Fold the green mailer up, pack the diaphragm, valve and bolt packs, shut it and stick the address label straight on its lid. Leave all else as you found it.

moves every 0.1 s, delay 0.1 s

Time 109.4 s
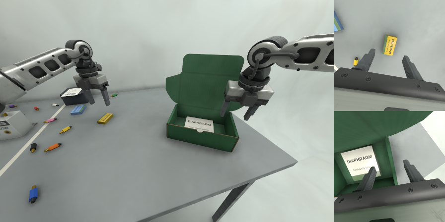C533 R561564332505599516596500471069e598505262 L423567361501600500598499481070e393532299 E518534

hold
R501499499 L500503500
R506494490 L501517499500499500500
R513489478 L501533498
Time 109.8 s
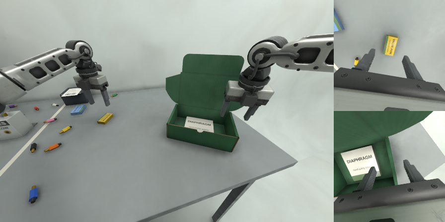C533 R562563332505599516596500471069e599505261 L423568361500600500598500481070e393533298 E518534

R519488465 L501537498500499500500
R521490456 L500534499
R520496451 L500529500
R516502450e525502459 L500524500500500500462
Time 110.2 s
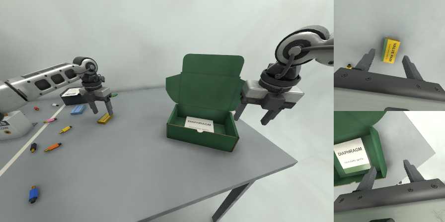C533 R569559316505598517596500471069e610504246 L423583361500600500598500482070e391537297 E518534

R510510458 L500514500
R505514469 L500502500
R502512483 L500481500
L502464499
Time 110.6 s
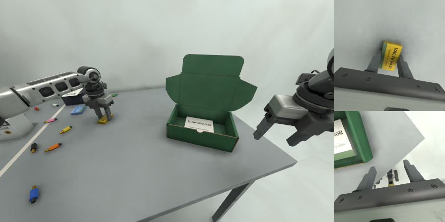C533 R573563300505598517596500471069e616506235 L423587361499600500598500482039e391537297 E518534

L512465495
L523474489500501500490
L535475484
L542471481500502500500
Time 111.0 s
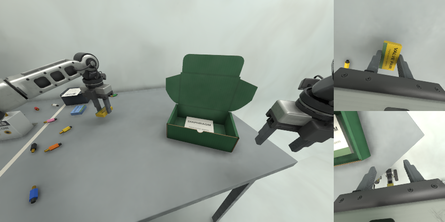C533 R573564300505599516596500471069e616506235 L430573357500600500598500482039e393534299 E518534

L547471481e514488513
L549474481499502500500
L552477482499502499500e522484517
L554480483500502499500e525479517
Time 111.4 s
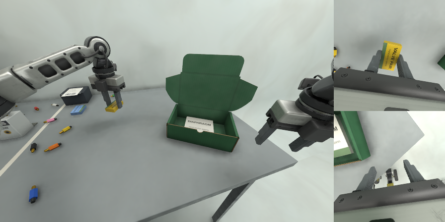C533 R573563300505599516596500471069e616506235 L447563350499600500598501479039e398531303 E518534

L555486485500502500500e529477517
L557492487500502500500e533482518
L558497489500502500500
L558499491500502499500
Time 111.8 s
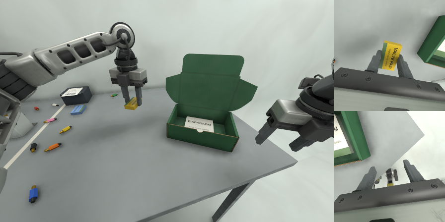C533 R573563300505599516596500471069e616506235 L471556343499600500597501477039e410522311 E518534

L558501492500502499500
L559502493
L559504494500501500500
L559505495500502500500
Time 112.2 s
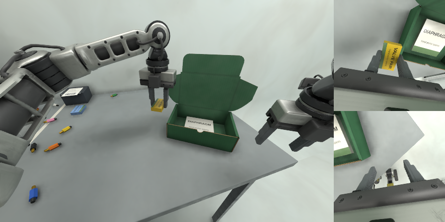C533 R573563300505599516596500471069e616506235 L499557339499600500597501474039e435519319 E518534

L559507497
L559508499501501499500
L558510500501502499500
L556512501
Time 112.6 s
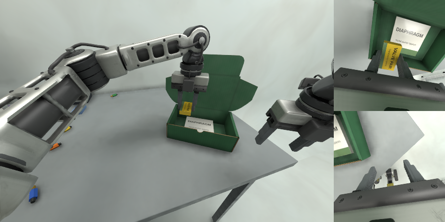C533 R573563300505599516596500471069e616506235 L521559338499600500596501472039e453519320 E518534

L548512502
L537510502
L520506502
hold
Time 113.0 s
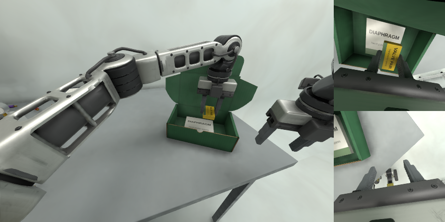C533 R573563300505599516596500471069e616506235 L543564338499600500596501471039e476521314 E518534

hold
hold
hold
hold
L500516501499501500500
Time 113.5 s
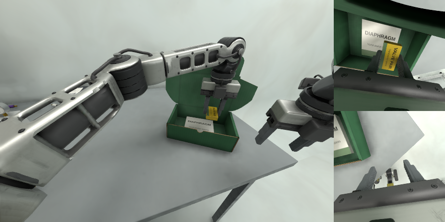C533 R573563300505599516596500471069e616506235 L543564338500600501596500471039e476521314 E518534

L501532501
L501539501
L500534501
L500525500
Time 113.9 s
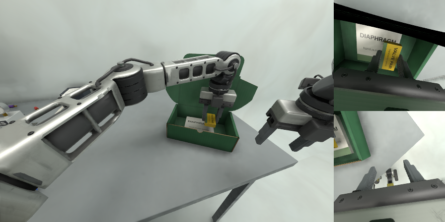C533 R573563300505599516596500471069e616506235 L543577338500600500595500470039e475529316 E518534

L500516500
L500508500
hold
hold
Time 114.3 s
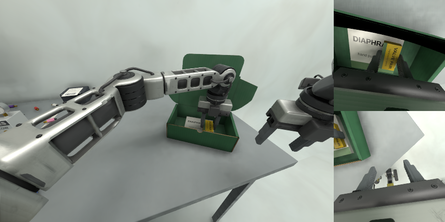C533 R573563300505599516596500471069e616506235 L543582338500600500595500470039e475531316 E518534

L500500500
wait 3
L500500500500500500516
hold
hold
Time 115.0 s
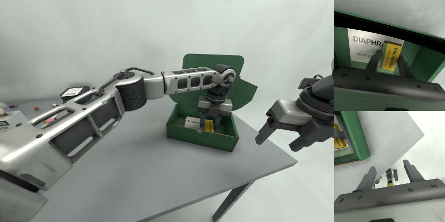C533 R573563300505599516596500471069e616506235 L543582338500600500595500470054e475531316 E518534

hold
L500494500
L500478500
L501463500
L501456499
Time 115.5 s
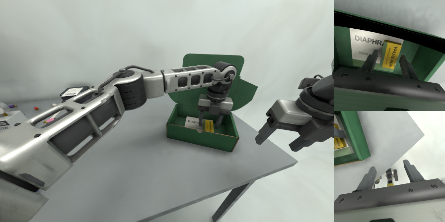C533 R573563300505599516596500471069e616506235 L543576338500600500595500470055e475526315 E518534

L495462500501500500500
L481477502502498501500
L465490503503496501503
L452494505504495501500
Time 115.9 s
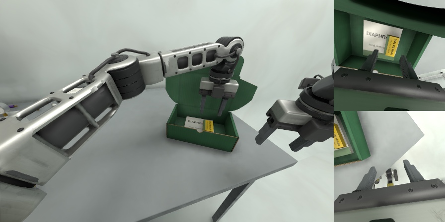C533 R573563300505599516596500471069e616506235 L538563339499600502596501472055e468521317 E518534

L444494506504494501503
L441494506504494501500
L440495507504494501500
L440496508505494502500
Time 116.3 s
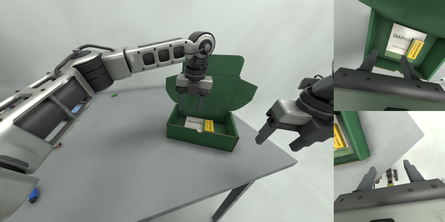C533 R573563300505599516596500471069e616506235 L515561341498600508598503480059e444520320 E518534

L440497508505494502504
L441497508504494501500
L441497509504494501500
L441498509505494501500
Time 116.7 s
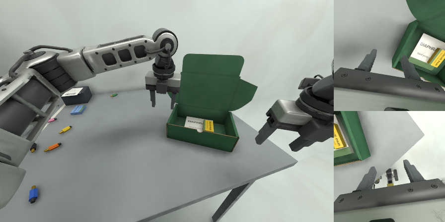C533 R573563300505599516596500471069e616506235 L490559345496599515599506489063e422521316 E518534

L441499509505494501503
L441499510505494501500e456505476
L442500511505494501500e458505473
L442501511505494500500
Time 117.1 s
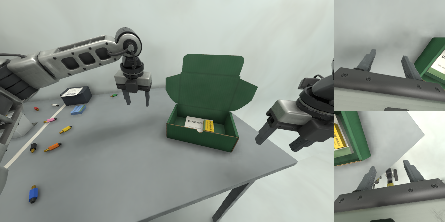C533 R573563300505599516596500471069e616506235 L464559349493597522600507498066e403523306 E518534

L442501512505494500504
L442502512505494500500
L443503512505494500500
L443505513505494500500
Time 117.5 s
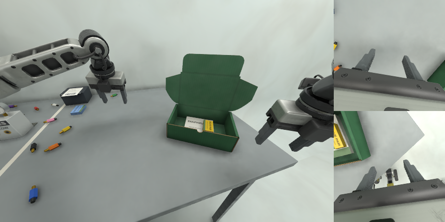C533 R573563300505599516596500471069e616506235 L443559354492596528600506506070e392527297 E518534

L442505514506494500504
L442506514506494500500
L443507515506494500500
L444508515505494500500
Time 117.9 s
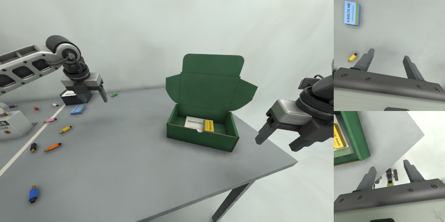C533 R573563300505599516596500471069e616506235 L418561360490593535599505516074e383532285 E518534

L444509515505495499503
L444509516506495499500
L447509516506495499500
L456508513505495500500
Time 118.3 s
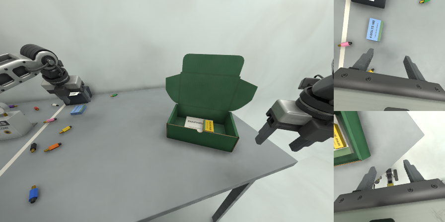C533 R573563300505599516596500471069e616506235 L391566368488590542597501524077e378535277 E518534

L469506510503497500500
L485503505
L497500502501499500500
L501499500
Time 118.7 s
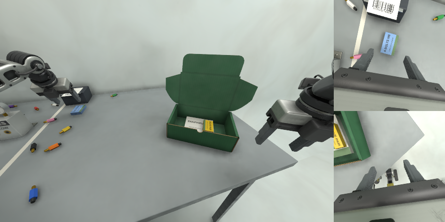C533 R573563300505599516596500471069e616506235 L380568371487589544596500528077e378535277 E518534

hold
R503500499 L499506503500501500500
R512500496 L496520510500504500500
R521500493 L494531516500506500500
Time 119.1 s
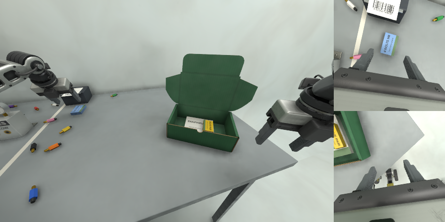C533 R574563299505599516596500471069e617507233 L380570372487588545596500527077e378535277 E518534

R529500491 L494532517
R532500490 L495528515500502500500
R528500491 L497525513
R520500494 L498520510500500500465
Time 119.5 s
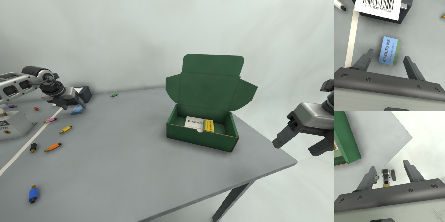C533 R586563295504599517596501471069e622513224 L377583379490588546598500522077e381536282 E518534

R510500497 L499510505
hold
R500500500
L500494500
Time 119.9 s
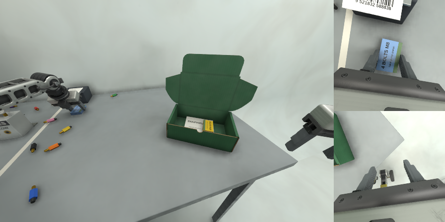C533 R590563294505599517596500471069e622514222 L377586381490588546597500522050e381537284 E518534

L500476500
L504465496501500500490
L514476486
L524492475500498500500
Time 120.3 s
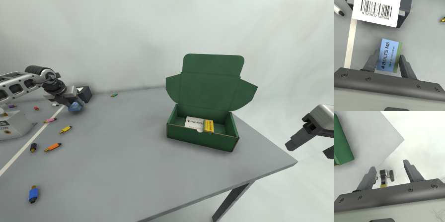C533 R590563294505599516596500471069e622514222 L378578380490588546597500522049e381536283 E518534

L534498467
L542498462500498500500
L546497461499498500500
L548496464499497499500
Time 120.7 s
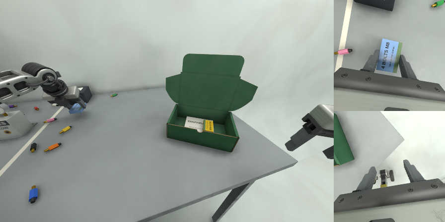C533 R590563294505599516596500471069e622514222 L391576367488588546597500525049e377536273 E518534

L551495468499497499500
L553493472500497500500
L555489476500497500500
L556485481
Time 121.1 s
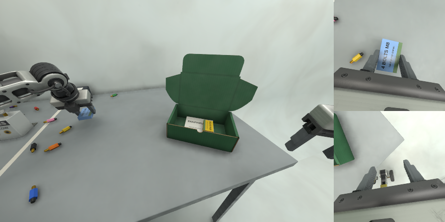C533 R590563294505599516596500471069e622514222 L412573353486588545596500529049e376536271 E518534

Re500501500 L555481484499498499500e516490535
Re498495500 L555478486499497499500
L557473488500497500500
R500500500500500500500 L556474489500497501500
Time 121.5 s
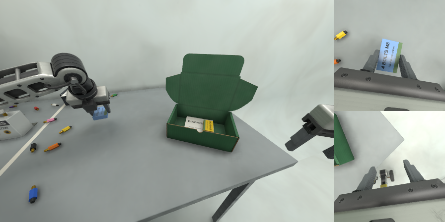C533 R590563294505599516596500471069e622513222 L438564345485588544594500533049e386530290 E518534

L554476492
R500500500 L555476494500498499500
L557478495500498499500e547467531
L557481496500497500500e550455522
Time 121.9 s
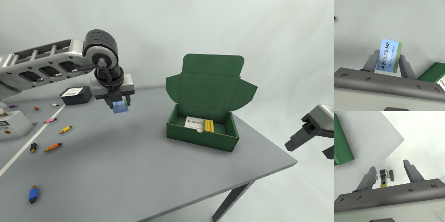C533 R590563294505599516596500471069e622513222 L458555341483588544593500536049e399523303 E518534

L558484497500497500500e552453514
L558490499500498500500e555461510
L559498501500498500500e558476510
L559505503500497499500e559490511
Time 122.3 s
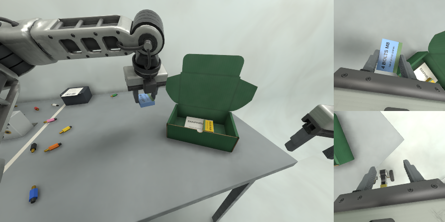C533 R590563294505599516596500471069e622513222 L483549340481588543592501540049e422505310 E518534

L558513504500498499500e558500511
L556519505501498500500
L555524506501498500500
L551525507
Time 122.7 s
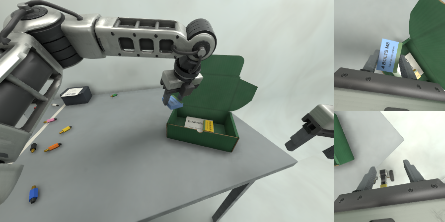C533 R590563294505599516596500471069e622513222 L510555342478588542589501545049e453505314 E518534

L541523507500499499500
L528517505
L514509503
hold
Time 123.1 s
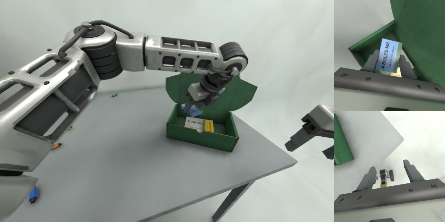C533 R590564294505599516596500471069e622513222 L525563344478588541589500546049e466509314 E518534

L499500500500500500500
L499500500
L500506500
L499521501
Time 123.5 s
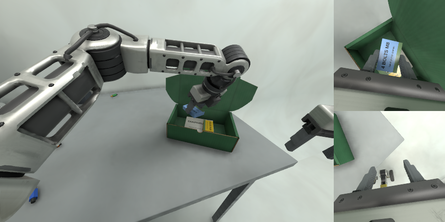C533 R590563294505599516596500471069e622513222 L526563344478588542589500546049e466510314 E518534

L499533501
L500536501
L500532500
L500523499
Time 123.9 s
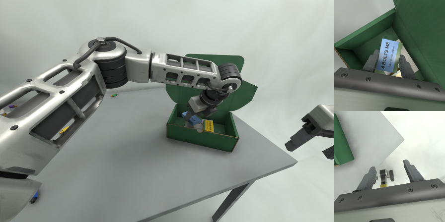C533 R590563294505599516596500471069e622513222 L526577344478588542589500546049e467517316 E518534

L500513499
L500505500
hold
hold
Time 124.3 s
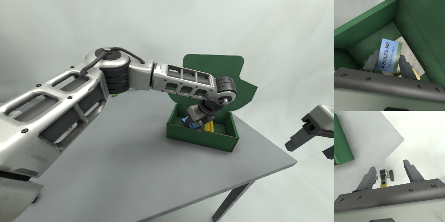C533 R590564294505599516596500471069e622513222 L526581344478588542589500546049e467518317 E518534

L500500500
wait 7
R506493511500508504500 L500500500500500500515
R513487523500517510495 L500497500
R516482533499525514500 L500483500
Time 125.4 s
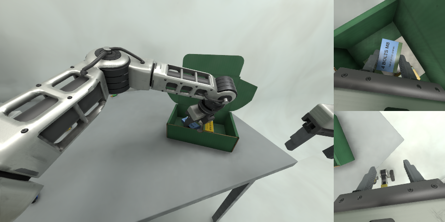C533 R592561297502599516593504463069e622512224 L526581344478588542589500546062e467518317 E518534

R517479538499530517496 L500467500
R513479539497532518500 L500458500
R509482538496533518496e488493529 L499458500
R501485538494533518500e485492532 L497461500499499498500
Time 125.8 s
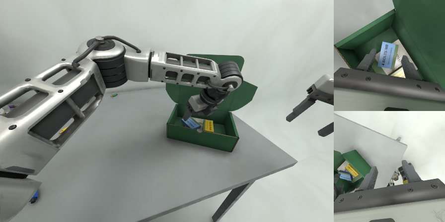C533 R598553313484598515565522427058e618509236 L526567344478588542589500546064e466511315 E518534

R495486536493532518497e484496533 L493462499498498496500
R490488535491531518500e482499534 L489456499497496494500
R488490535489531518497e478500535 L485449499497495492497
R486491534488530518500e477505537 L480446500496494491500
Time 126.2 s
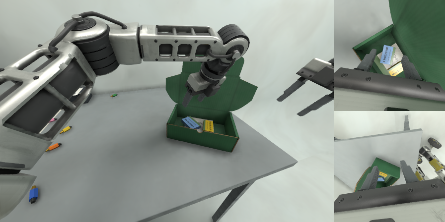C533 R596548326468593515524524406055e612508247 L523552344482590539587496549064e462505313 E518534

R484493533487529517500e474508537 L474450500495493490500e470477490
R485496528488525515500 L465462501493492487500e458482492
R486497521490519511500 L455476503492491485497
R491498512494510506500 L448492507491490486500
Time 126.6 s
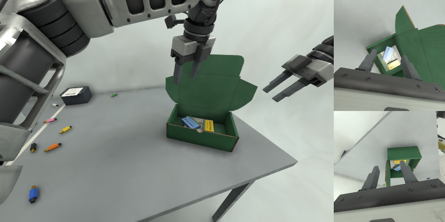C533 R590545340451586515479506402052e601511262 L512531344493595531581487558061e448496310 E518534

R497499505498503502497 L446503510491491488500
R501500500500501500497 L445509511492492489500
R501500500501500500500 L445510512493493490500
L445511514492493491500
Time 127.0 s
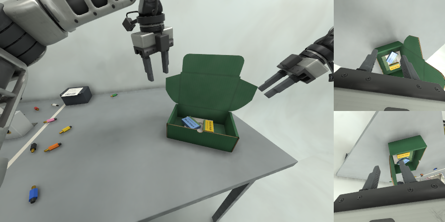C533 R587545343448584515470499405049e598512266 L490531348509598519569480570058e423503310 E518534

L445512515492493491497e461519487
L445513515491492491500
L447513515491492491500
L453515516488490488500
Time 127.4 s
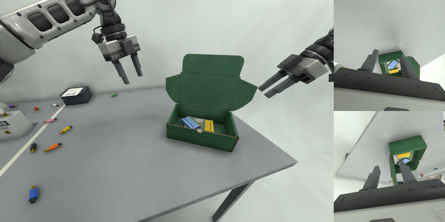C533 R588545343448584516470500404049e598512266 L463537355523597507556481580055e403514304 E518534

L466516516485488486496
L500514517485489487500
L535510518487491490500
L554506519490493492500
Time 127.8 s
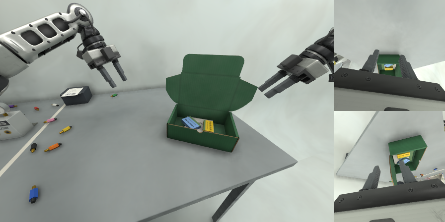C533 R588544343448584516470500404049e598512266 L454542361539592494542488590051e402519304 E518534

L557504518492494494500
L556502517494496495500
L555502516495497496500
L548502514496497498500
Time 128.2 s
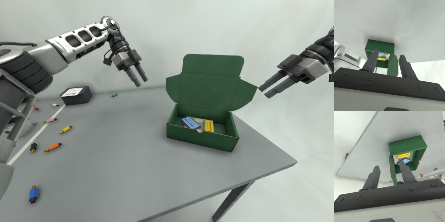C533 R588545343448584516470500404049e598512266 L477544368549586486533497594051e420519314 E518534

L537501511497498498500
L520500506
L507500502
hold
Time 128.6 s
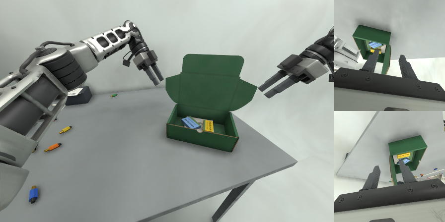C533 R588545343448584516470500404049e598512266 L493545373552584483531501595051e436518319 E518534

hold
hold
hold
L499499500
hold
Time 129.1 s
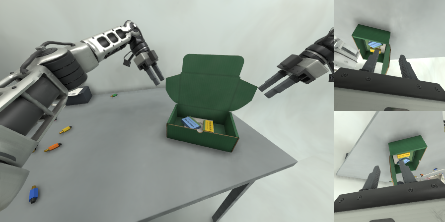C533 R588545343448584516470500404049e598512266 L493545373552584483531500595051e436518319 E518534

hold
hold
R490503503500500500496 L510502498500500500494
R480505507500500500491 L520505495500500500489e504498500
R475506509500499500500 L526506493
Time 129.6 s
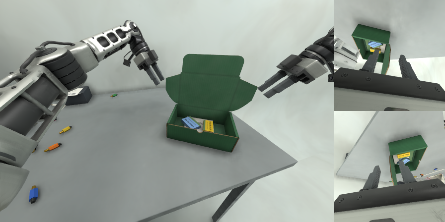C533 R585545344448584516471500404040e598512266 L495545372552584483530500595040e437518319 E518534

R477505508499499500460 L523505493500500500460
R485503505 L515504496
R495501502 L505502499
hold
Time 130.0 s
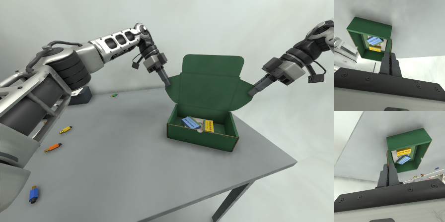C533 R578547347448584515471499404002e595513268 L502547370552584483530501595003e439518319 E518534

R497501500501501500500 L503501499500498500500
R495501497501509500500 L502501496501491500500
R494501494502517500500 L501501492502483499500
R492501492502522500500 L501501489502479499500
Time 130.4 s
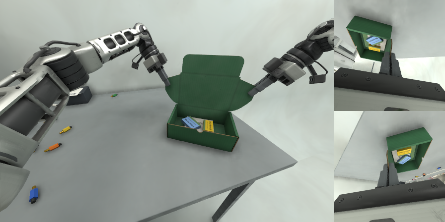C533 R578547346449584518466499406002e599511265 L502547370552584486525500597002e435518319 E518534

R492501492502523500500 L502502489501478498500
R491501492501522501500 L503502490501478498500
R491501492501522501500 L503502490501477499500
R490501493501522501500e503481478 L504502490501477499500
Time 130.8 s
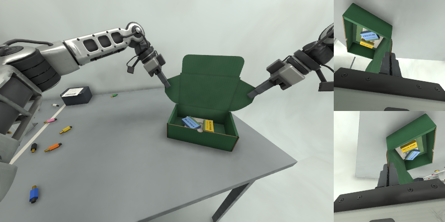C533 R576547342458584536437502422002e608506252 L502547366555583505494498600002e420517315 E518534

R490501493502522501500e499480481 L505502490501478500500
R490502494502522500500e499485485 L506502490501478500500
R490502494503522500500e499489488 L506502489502478499500
R490502494503521501500e499492492 L506503489502479498500
